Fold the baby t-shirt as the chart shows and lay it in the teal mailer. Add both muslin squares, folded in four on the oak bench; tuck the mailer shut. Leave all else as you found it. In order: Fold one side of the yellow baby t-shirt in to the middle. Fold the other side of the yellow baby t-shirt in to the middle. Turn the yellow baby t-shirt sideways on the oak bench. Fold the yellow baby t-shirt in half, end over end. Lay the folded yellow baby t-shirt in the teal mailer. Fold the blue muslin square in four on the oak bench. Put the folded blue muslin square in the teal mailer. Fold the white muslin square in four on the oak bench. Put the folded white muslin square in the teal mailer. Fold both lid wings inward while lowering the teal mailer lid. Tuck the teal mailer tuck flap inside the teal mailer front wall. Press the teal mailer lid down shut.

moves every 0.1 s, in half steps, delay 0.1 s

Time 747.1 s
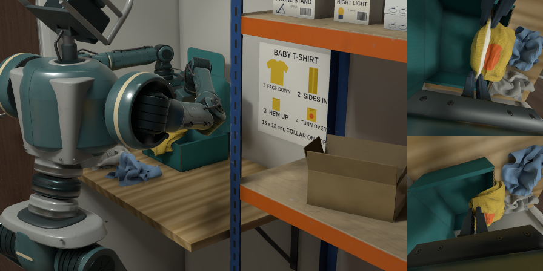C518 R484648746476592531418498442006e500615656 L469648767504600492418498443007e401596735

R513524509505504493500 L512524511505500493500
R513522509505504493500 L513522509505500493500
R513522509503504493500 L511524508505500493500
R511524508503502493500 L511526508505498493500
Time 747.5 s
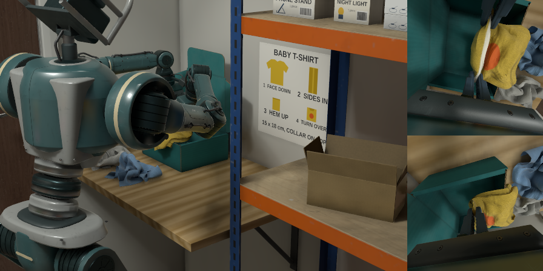C518 R487653748482592535417505445006e500617655 L472653769509599496418505442007e401599735

R511526508505502493500 L511524508505498493500
R513524509505504493500e494516497 L513522509505500493500
R513522509505504493500 L512522511505500493500
R513522509505504493500 L514522511506500491500e500506500
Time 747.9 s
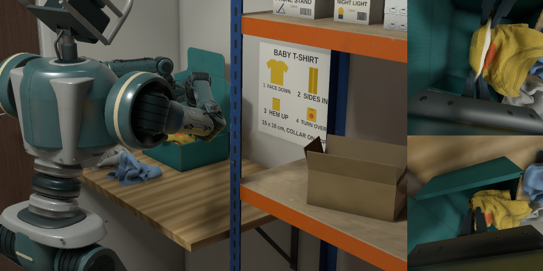C518 R489658750487591538416511446006e499620654 L475658770514599500419511442007e401601735

R516522511505504493500 L516520511506498491500
R518520512505504493500 L516520511508498491500
R518516514506504491500 L516520511508500491500
R520516514506506491500 L518516514506500491500
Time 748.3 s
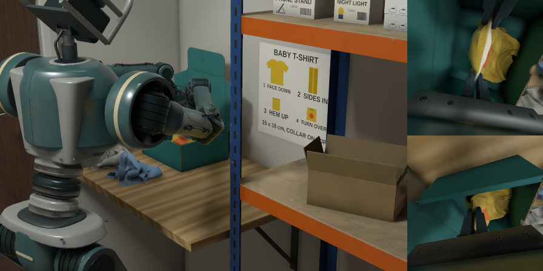C518 R493664753494590543416518450006e498620654 L478664773521598505421520443007e401603734

R520514514506506491500 L521512516506498491500
R522512514506504491500 L521512516508498491500
R518508512505504493500 L518510512506500491500
R512504511505502495500 L513506509505500493500
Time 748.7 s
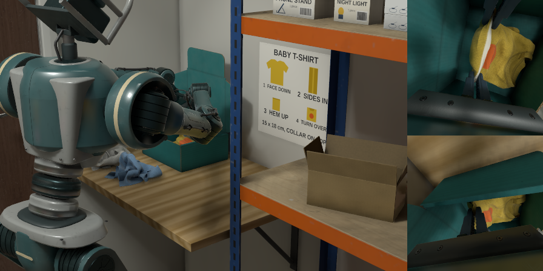C518 R497666756501589546415525454006e497620655 L483666776527596509423527443007e403605733

R507502505503502496500 L507502505
hold
hold
hold
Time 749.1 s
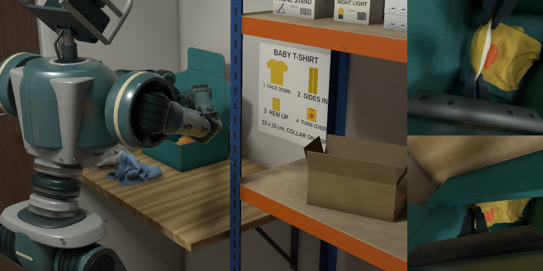C518 R498666756503588547415527454006e497620655 L484667777529595510423529443007e404606733

hold
R505498505502500498500 L505498505500500498500
R511498508503502494500 L510496510503498494500
R512496511503502494500 L512494511503498493500
R510496510505502495500 L510496510503500494500
R507498505 L507498507503500496500
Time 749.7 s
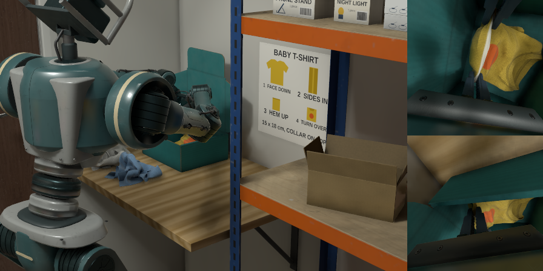C518 R500666758505587549416530456006e496619656 L486666779532594512425533443007e405606732

L504498503
hold
hold
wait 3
R502498500500500500526 L502500500500500500525
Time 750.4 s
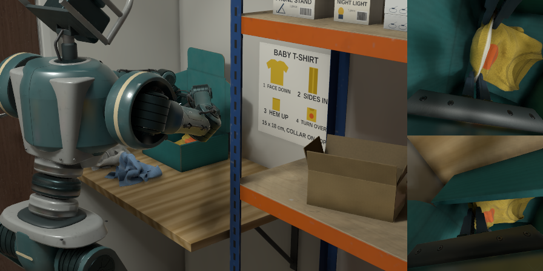C518 R501666758506586550416531456006e497619656 L486665779533594513425534443007e405606732

R502498500500500498500
R502496502500502498500 L504498501502500498500
R502496502500502498500 L502496500
R502496502 L502496500
